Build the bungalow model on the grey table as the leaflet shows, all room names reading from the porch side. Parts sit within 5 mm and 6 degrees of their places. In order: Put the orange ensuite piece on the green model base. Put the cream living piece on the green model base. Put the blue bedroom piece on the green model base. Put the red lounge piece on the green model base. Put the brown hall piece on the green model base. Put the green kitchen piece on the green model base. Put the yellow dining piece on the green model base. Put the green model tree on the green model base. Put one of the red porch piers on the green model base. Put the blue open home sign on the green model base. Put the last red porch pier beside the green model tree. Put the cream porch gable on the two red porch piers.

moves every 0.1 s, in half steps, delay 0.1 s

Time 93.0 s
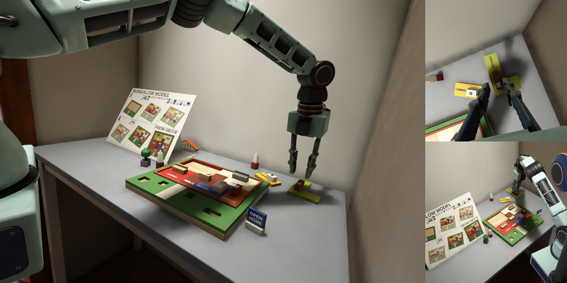C514 R575550393514598517577500436034e485455358

hold
hold
hold
R501510502502500500500
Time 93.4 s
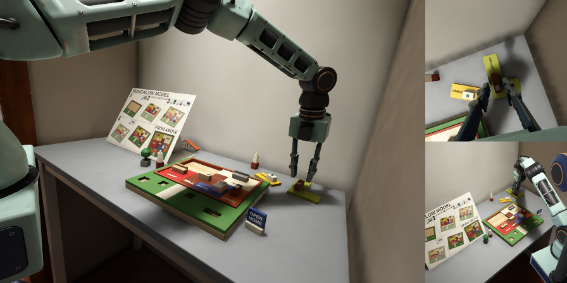C514 R576553393514598517578500438034e487456358

R503518505504498501500
R503526503
R502526500
R500522500
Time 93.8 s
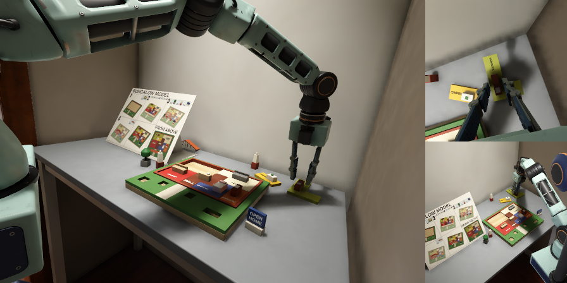C514 R577556394513597519579502439034e488458357

R500516500
R500508500
hold
hold
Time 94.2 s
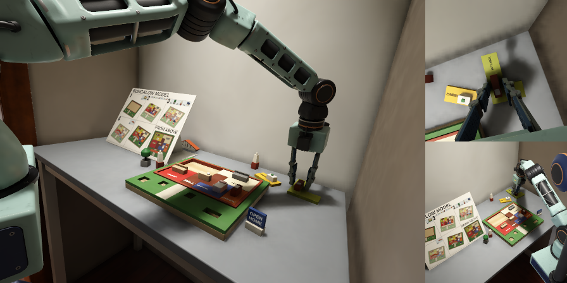C514 R577560394513597519579501439034e489460358

R500500500500500500466
hold
hold
hold
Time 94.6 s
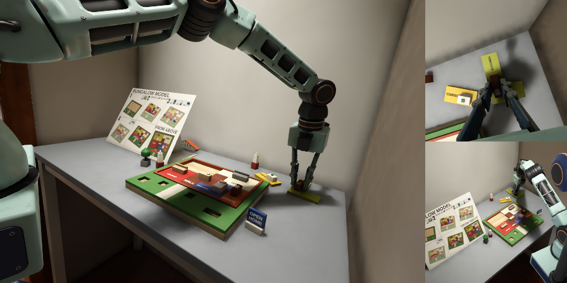C514 R577560394513597519579502438019e489460358

hold
hold
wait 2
R498480501
R493458502500504500500
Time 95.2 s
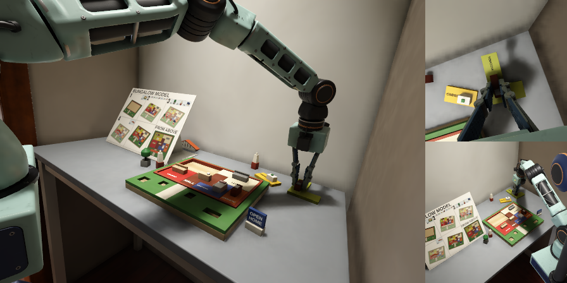C514 R577560394513597519579502438017e489460358

R476442507500514500500e469456501
R454442512500522500500
R440452519498530500500
R434468519498534500500
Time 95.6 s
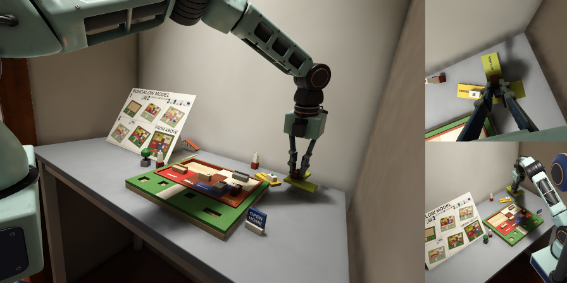C514 R571549396515597518573502431017e482451358

R432482519498536501500
R432486519500536502500
R431492521500536500500
R431496521498536500500
